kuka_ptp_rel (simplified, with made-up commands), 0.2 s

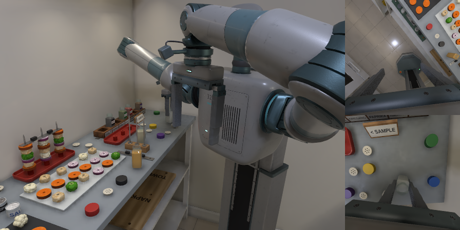R joints 148 66 59 110 -103 -61 -108, -158 -680 64, 0 0 -100, -94 -33 0, 43. L joints 115 29 -71 129 -53 98 -73, 349 94 329, 0 0 -100, 0 -100 0, 128. Torso joints 709. Base. Camera 740 508 563, -58 -75 -32, -79 61 2

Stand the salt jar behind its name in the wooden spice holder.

R: PTP_REL {A1 -0.69, A2 -1.65, A3 0.96, A4 0.86, A5 -0.86, A6 0.35, A7 0.91}
R: GRIP(35.2)
